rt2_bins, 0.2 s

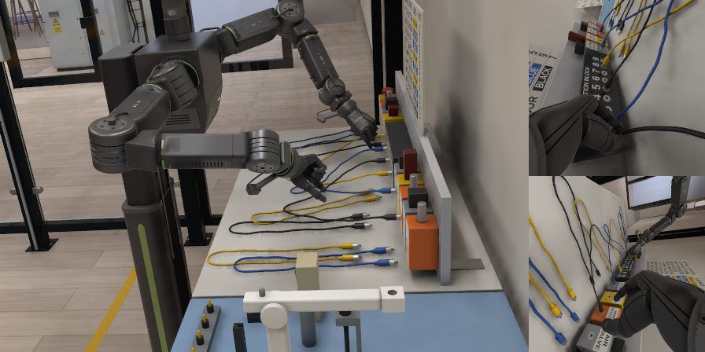R 417 -403 172, 65 2 -76, 0 100 3, 20, tips 13 17 105, 13 62 106, 5 37 62, -8 34 55, -18 32 50. L 547 175 65, 45 19 -87, -40 92 -1, 0, tips 11 -29 105, 16 -40 105, 5 -38 53, -8 -36 47, -18 -35 43. Base. Camera 475 -1630 721, -13 92 -38, 99 10 -10

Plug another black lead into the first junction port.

0 128 128 128 128 128 128 193 128 128 128 128 128 128 128 128 128 128 128 128 128 128 128 128 128 128 128 129 122 255 128 128 128 128 128 128 128 128 128 128 128 128 128 128 128 128 128 128
